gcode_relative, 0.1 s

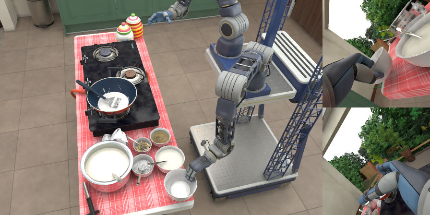R 580 -208 450, 29 95 9, 96 -29 2, 81, tips 13 -10 103, 18 89 104, 3 90 105, -11 90 102. L 609 473 75, 46 21 -86, -80 -32 -50, 0, tips 13 -32 104, 18 -42 105, 3 -42 105, -10 -42 102. Camera 909 1107 1247, -17 -66 -73, -97 24 1

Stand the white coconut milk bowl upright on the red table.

T2 G91 G1 X0.1 Y-0.5 Z-7.2 A0.0 B0.0 C0.0 S0.3
